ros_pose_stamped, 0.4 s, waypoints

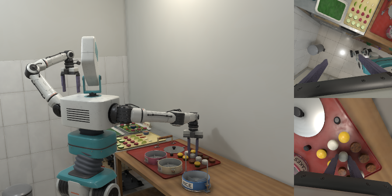R 528 -450 850, -16 -3 -99, 21 -98 0, 38. L 299 395 1285, 0 0 -100, 0 -100 0, 128. Base. Camera -1226 -1109 1568, 86 49 -17, 49 -87 -3
right_pose: {position: {x: 0.5282, y: -0.4504, z: 0.8501}, orientation: {x: 0.991, y: 0.104, z: -0.081, w: 0.009}}
right_gripper: {position: 0.0382}
left_pose: {position: {x: 0.2987, y: 0.3952, z: 1.2853}, orientation: {x: 1.000, y: 0.000, z: 0.001, w: 0.000}}
left_gripper: {position: 0.1280}
base: {forward: 0.0000, left: 0.0000, turn_left: 0.000}

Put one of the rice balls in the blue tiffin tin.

right_pose: {position: {x: 0.5013, y: -0.4622, z: 0.9087}, orientation: {x: 0.992, y: 0.100, z: -0.079, w: 0.008}}
right_gripper: {position: 0.0377}
left_pose: {position: {x: 0.2994, y: 0.3944, z: 1.2851}, orientation: {x: 1.000, y: 0.000, z: 0.001, w: 0.000}}
